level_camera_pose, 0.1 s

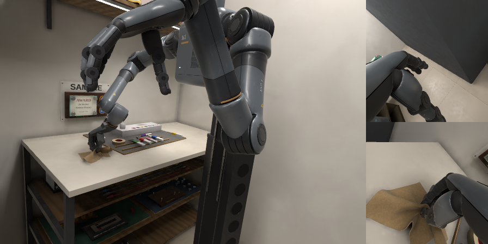R -377 376 971, -1 100 0, -93 -1 37, 0, tips 18 43 121, 24 58 124, 6 55 123, -13 54 121. L -82 18 346, -1 100 0, 89 1 45, 96, tips 17 13 122, 29 -106 123, 6 -107 125, -18 -107 121. Base. Camera 402, 2 20 98, 99 -11 0
R406594493499600500407499537000t500500500i500500500m500500500r500500500 L479504336499600500589501545096t500500500i500500500m500500500r500500500 B500500500

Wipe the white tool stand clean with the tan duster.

R406584493t501510496i499492497m500497499 L480504336
